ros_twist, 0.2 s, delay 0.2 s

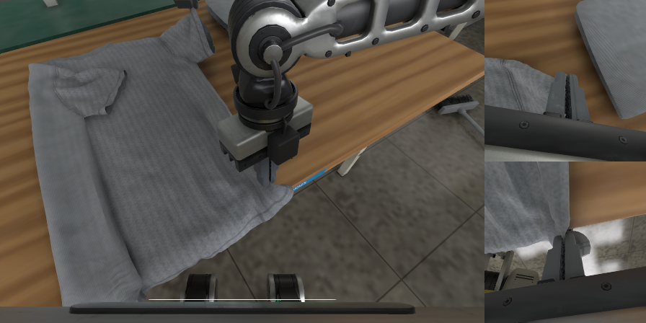R 287 -37 61, -14 -9 -99, 54 -84 0, 2. L 721 119 124, 70 1 -71, 1 -100 0, 4. Base. Head 0 57. Camera 110 0 376, 54 0 -84, 0 -100 0

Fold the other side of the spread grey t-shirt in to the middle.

right_twist: {linear: {x: -0.027, y: 0.045, z: 0.031}, angular: {x: -0.07, y: 0.13, z: 0.00}}
right_gripper: {position: 0.000}
left_twist: {linear: {x: -0.065, y: 0.103, z: 0.073}, angular: {x: 0.00, y: -0.01, z: 0.33}}
left_gripper: {position: 0.006}
cmd_vel: {linear: {x: 0.000, y: 0.000}, angular: {z: 0.00}}
head: {pan: 0.00, tilt: 0.00}
